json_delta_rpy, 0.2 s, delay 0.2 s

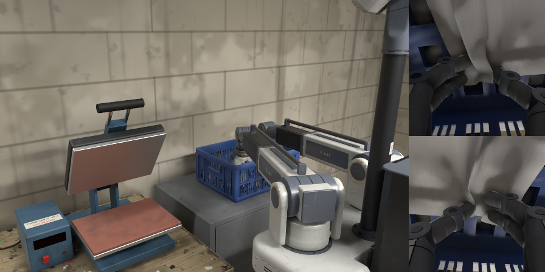R 613 -248 929, 4 -1 -100, 15 -99 2, 12, tips 0 -12 145, 12 16 147, -12 20 146. L 609 -102 929, 3 1 -100, -16 -99 -2, 22, tips 0 23 146, 12 -13 147, -12 -18 147. Camera -481 876 1595, 78 -56 -28, -58 -81 -1

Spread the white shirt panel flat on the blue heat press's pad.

{"right": {"position": {"x": 0.2, "y": 5.4, "z": 0.1}, "grip": 0.00, "thumb": {"thumb_x": 0.0, "thumb_y": 3.3, "thumb_z": 0.0}, "index": {"index_x": 0.0, "index_y": -3.0, "index_z": 0.1}, "middle": {"middle_x": 0.0, "middle_y": -1.4, "middle_z": 0.0}}, "left": {"position": {"x": 0.0, "y": -0.1, "z": 0.0}, "grip": 0.05, "thumb": {"thumb_x": 0.0, "thumb_y": -2.9, "thumb_z": 0.0}, "index": {"index_x": 0.0, "index_y": 3.2, "index_z": 0.1}, "middle": {"middle_x": 0.0, "middle_y": 2.9, "middle_z": -0.1}}}
